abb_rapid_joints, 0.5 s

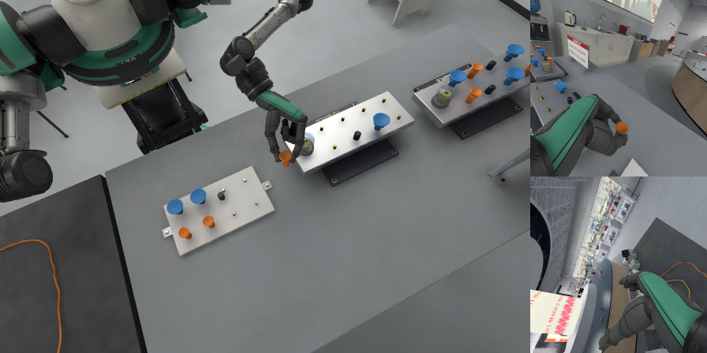R joints 79 18 13 126 -33 -106 96, 424 -485 493, 95 -30 10, -26 -91 -32, 96, tips 15 -12 123, 21 106 124, 4 106 125, -13 107 122, -28 104 102. L joints 90 61 -74 123 34 -78 135, 602 182 153, 61 -45 -66, -59 -81 0, 5, tips 15 -32 124, 16 -59 126, 7 -45 63, -10 -43 56, -22 -42 51. Torso joints 186. Base. Camera 850 22 665, -41 17 -90, 53 85 -8
T_ROB_R: MoveAbsJ [79.0,18.4,13.1,126.2,-32.7,-106.4,95.7], vmax, fine, tool0;
T_ROB_R: g_MoveTo 96.0;
T_ROB_R: Set_thumb [14.9,-12.0,123.1];
T_ROB_R: Set_index [21.1,105.6,124.2];
T_ROB_R: Set_middle [3.9,106.3,125.3];
T_ROB_R: Set_ring [-12.6,106.7,121.6];
T_ROB_R: Set_little [-28.1,104.4,102.2];
T_ROB_L: MoveAbsJ [90.4,60.7,-74.2,123.0,33.9,-77.9,134.8], vmax, fine, tool0;
T_ROB_L: g_MoveTo 4.9;
T_ROB_L: Set_thumb [14.7,-31.9,123.8];
T_ROB_L: Set_index [15.6,-58.8,125.6];
T_ROB_L: Set_middle [7.0,-44.9,62.9];
T_ROB_L: Set_ring [-10.5,-42.6,55.5];
T_ROB_L: Set_little [-22.0,-41.9,50.5];
Set_torso [186.3];
Set_base [0.0,0.0,0.0];

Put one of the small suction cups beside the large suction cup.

T_ROB_R: MoveAbsJ [79.1,18.4,13.1,126.1,-32.7,-106.4,95.7], vmax, fine, tool0;
T_ROB_L: MoveAbsJ [88.5,77.2,-72.3,119.4,38.9,-64.9,127.9], vmax, fine, tool0;
T_ROB_L: g_MoveTo 0.0;
T_ROB_L: Set_thumb [15.9,-44.4,120.2];
T_ROB_L: Set_index [17.7,-44.8,120.8];
T_ROB_L: Set_ring [-9.8,-42.2,56.1];
T_ROB_L: Set_little [-21.3,-41.0,51.1];
